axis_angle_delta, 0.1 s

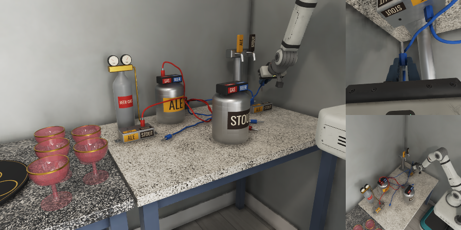R 707 -121 148, 78 -23 -58, 28 96 0, 15. Camera -240 733 375, 89 -34 -31, -37 -93 -4

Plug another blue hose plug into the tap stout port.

position: 0.1 -0.1 3.0; rotation: 0.04 -0.04 1.00 9.5; gripper: 0.0
